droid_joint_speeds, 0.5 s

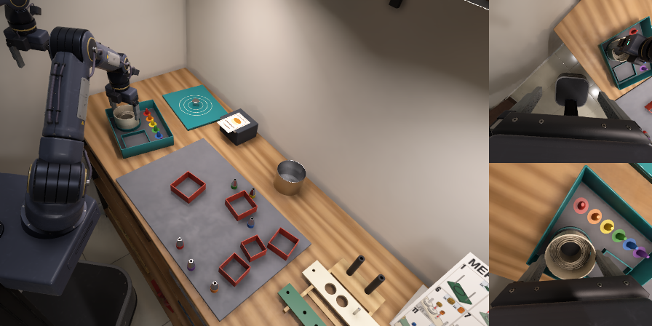R joints -20 56 -25 75 1 53 20, 576 -154 923, 0 -1 -100, -26 -97 1, 93. L joints -29 30 0 79 -18 81 33, 472 58 1154, 0 0 -100, 0 -100 0, 110. Torso joints 574. Base. Camera -399 -638 1791, 68 -1 -73, 11 -99 12

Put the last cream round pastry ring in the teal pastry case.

[0.05, 0.10, 0.02, -0.01, 0.01, -0.10, -0.01, 0.19, 0.00, 0.00, 0.00, 0.00, 0.00, 0.00, 0.00, 0.00, 0.000, 0.000, 0.000, 0.000]
